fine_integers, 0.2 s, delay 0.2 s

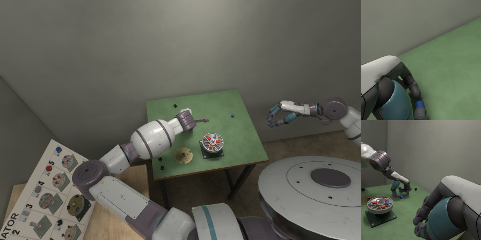R 564 -222 185, -8 50 -86, 75 60 28, 0, tips 20 51 153, 30 65 154, 5 64 154. L 718 143 13, 0 -15 -99, -100 -7 1, 10, tips 24 -37 134, 26 -80 136, 9 -55 93. Base. Camera 45 285 1029, 58 -8 -81, -13 -99 0
56442,-22238,18529,-11168,-25502,-6366,0,2032,5089,15259,3017,6520,15443,550,6367,15427,71758,14264,1303,22142,-20628,1625,1004,2422,-3688,13375,2585,-8005,13572,869,-5459,9252,0,0,0

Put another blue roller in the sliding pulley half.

56461,-22238,18494,-11168,-25498,-6369,0,2131,5403,15248,3004,6240,15359,602,6284,15370,71838,14391,1282,22142,-20628,1636,504,2421,-3988,13375,2685,-7405,13572,869,-5463,9267,1,13,-4
